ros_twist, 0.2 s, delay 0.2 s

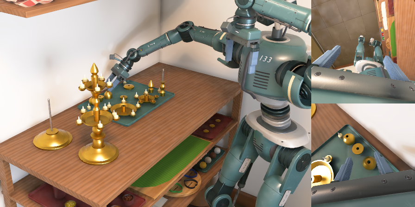R 472 -675 71, 69 -2 -73, -3 -100 -1, 55. L 316 156 468, 0 0 -100, 0 -100 0, 110. Base. Camera 1093 1114 921, -40 -80 -45, -90 44 2

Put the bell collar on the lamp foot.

right_twist: {linear: {x: 0.002, y: -0.006, z: 0.000}, angular: {x: 0.00, y: 0.00, z: 0.04}}
right_gripper: {position: 0.055}
left_twist: {linear: {x: 0.000, y: 0.000, z: 0.000}, angular: {x: 0.00, y: 0.00, z: 0.00}}
left_gripper: {position: 0.110}
cmd_vel: {linear: {x: 0.000, y: 0.000}, angular: {z: 0.00}}
